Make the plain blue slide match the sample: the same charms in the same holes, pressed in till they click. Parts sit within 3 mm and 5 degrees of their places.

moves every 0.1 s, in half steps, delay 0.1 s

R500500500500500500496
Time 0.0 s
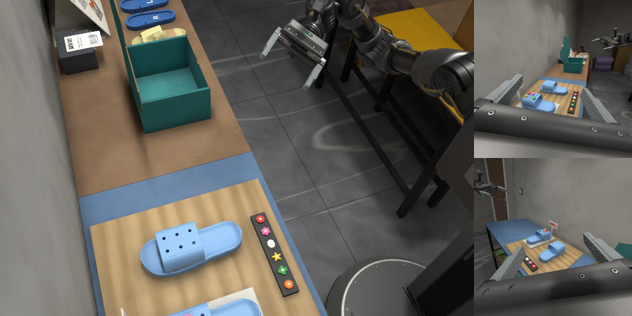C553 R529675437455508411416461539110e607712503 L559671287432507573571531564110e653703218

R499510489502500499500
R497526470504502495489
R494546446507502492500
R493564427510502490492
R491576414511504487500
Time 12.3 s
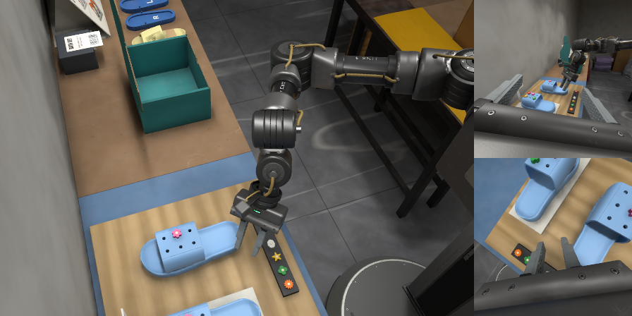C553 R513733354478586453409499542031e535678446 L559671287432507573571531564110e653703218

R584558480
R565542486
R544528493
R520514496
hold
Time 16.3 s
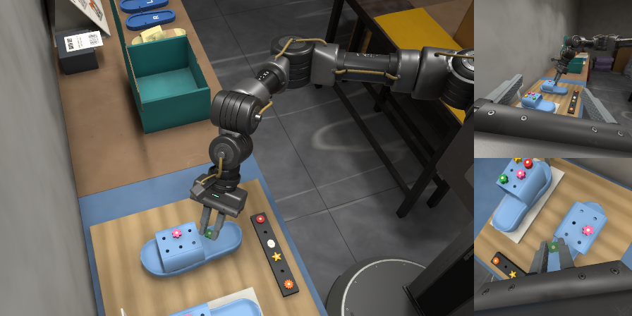C553 R487728361479586453409501542019e534673445 L558671287431507572571531564110e653703218

R474512507
hold
hold
hold
R500500500
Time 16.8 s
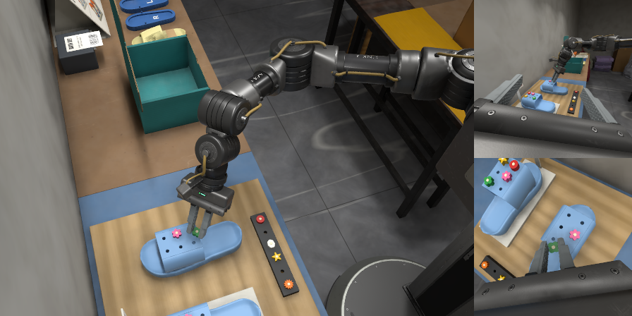C553 R482730363478586453409500542019e533673443 L559671287432507573571531564110e653703218

R498500496
R495502487
R492504481
R490504478
R493504483
R496506493
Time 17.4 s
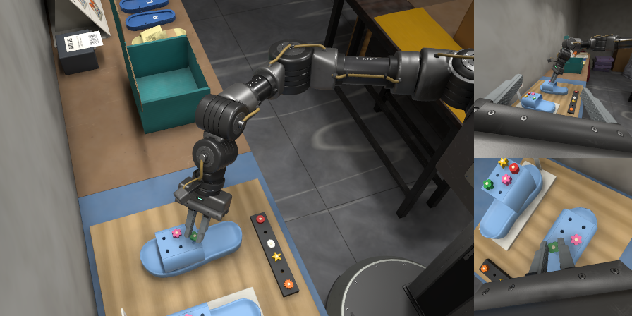C553 R480731360479586453409500542019e533673440 L559671287431507573571531564110e653703218

R499510498
R501512502
R500514500
R500514500
R500512500
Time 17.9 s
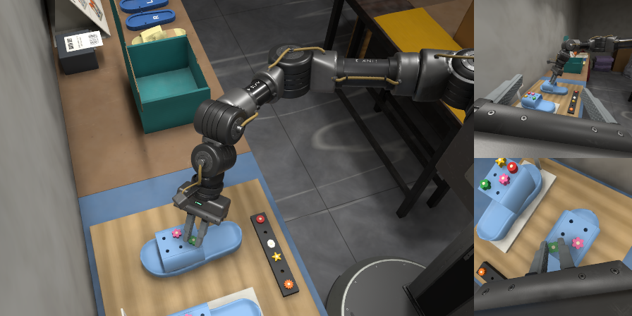C553 R480733359478586453409500542019e533674439 L559671287432507573571531564110e653703218

hold
hold
R500504500500498500510
R500504500500498500506
hold
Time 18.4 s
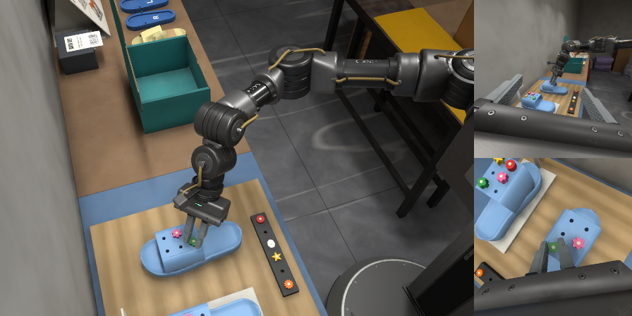C553 R480734359478586453409500542020e533675439 L559671287432507573571531564110e653703218

hold
R500494500
R500484500
R500478500
R499484498
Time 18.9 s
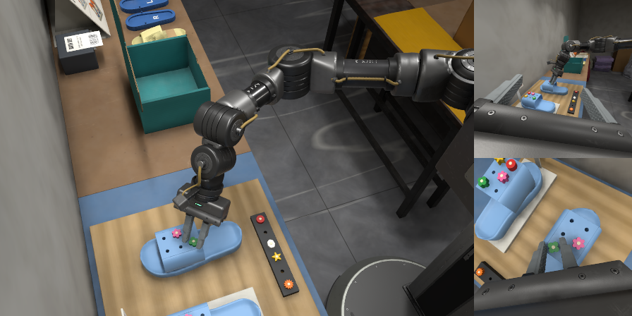C553 R480734359479586453409500541025e533675439 L559671287432507573571531564110e653703218

R500494496
hold
hold
hold
R501500502500502500475
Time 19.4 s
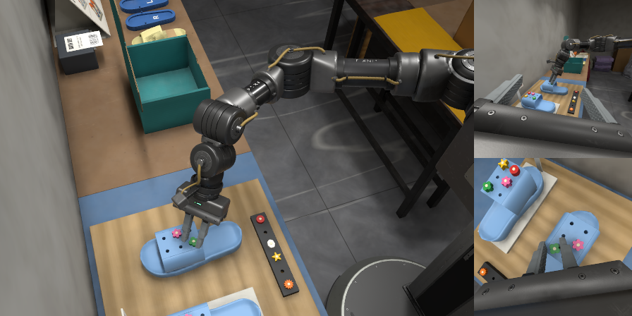C553 R480732358479586453409500541025e533674438 L558671287432507573571531564110e653703218

hold
hold
hold
hold
hold
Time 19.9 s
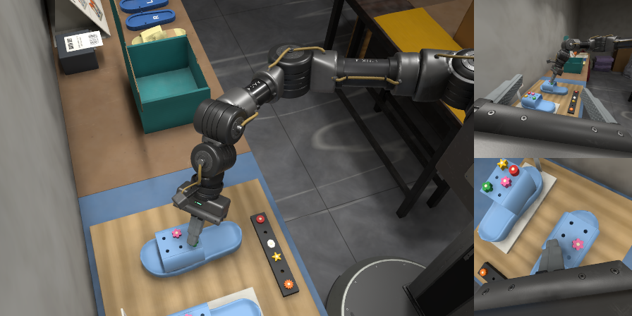C553 R480732358478586453409500542000e533674438 L559671287432507573571531564110e653703218

R500502500
R500506500
R500510500
R501514502
R501520502
R502528504
R502536504
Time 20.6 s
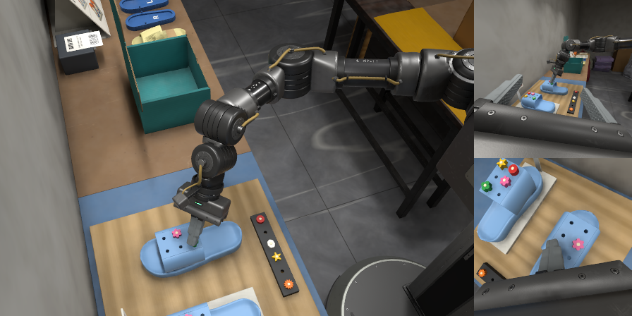C553 R480733358478585453409500542000e533675439 L559671287432507573571531564110e653703218

R503542505
R503544505
R503546505
R503546505506498494500
hold
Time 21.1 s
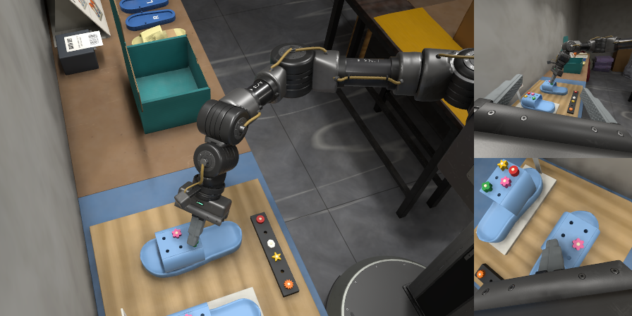C553 R480733358476584451409499542000e533676440 L560671287431507573571531564110e653703218

hold
R501520502
R504496503506500494510
R524478515504500495507
R550464530501500497521
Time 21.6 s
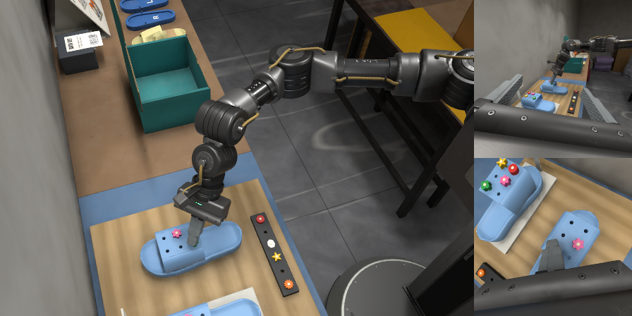C553 R480733359478585453409499542006e533675439 L558671287431507572571530564110e653703218

R576468548
R591486556500500500525
R593512559500500500500
R589530557
R585548552497500499500e538522580
